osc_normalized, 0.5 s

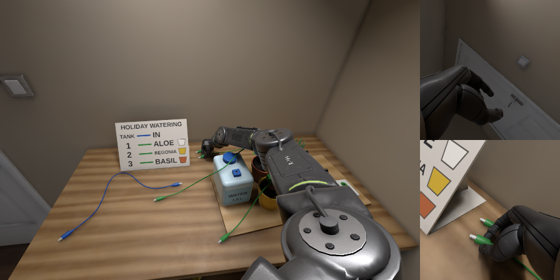R 604 -532 12, 12 27 -96, 92 -40 0, 2, tips 13 28 104, 15 50 105, 5 37 61, -8 34 55, -18 32 50. L 532 211 251, 85 -4 -53, -52 20 -83, 14, tips 13 -21 105, 13 -58 105, 6 -37 62, -8 -33 55, -18 -34 49. Base. Head -46 37. Camera 113 -63 623, 55 -57 -61, -72 -70 0

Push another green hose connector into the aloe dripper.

[0.002, -0.001, 0.148, 0.000, 0.000, 0.000, 1.00, 0.007, -0.053, 0.024, -0.011, 0.048, 0.022, 0.000, 0.001, -0.024, 0.001, 0.000, -0.019, 0.002, 0.000, -0.015, 0.000, 0.000, 0.000, 0.000, 0.000, 0.000, 0.64, 0.000, 0.000, 0.000, 0.000, 0.000, 0.000, 0.000, 0.000, 0.000, 0.000, 0.000, 0.000, 0.000, 0.000, 0.000, 0.000, 0.000, 0.000, 0.000, 0.000]
